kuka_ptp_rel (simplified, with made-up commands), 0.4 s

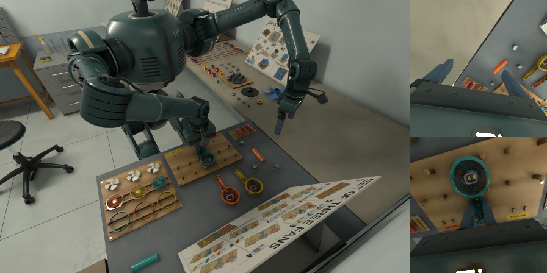R joints 98 13 -121 115 -95 59 -65, 325 -23 15, 0 1 -100, -25 -97 -1, 19. L joints 120 34 -141 90 -61 60 44, 510 243 113, 0 -1 -100, 13 -99 1, 110. Torso joints 378. Base. Camera 730 -356 592, -54 48 -69, 67 74 -2

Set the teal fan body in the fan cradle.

R: PTP_REL {A1 0.03, A2 -0.09, A3 -0.10, A4 0.11, A5 -0.44, A6 -0.06, A7 0.45}
R: GRIP(34.0)
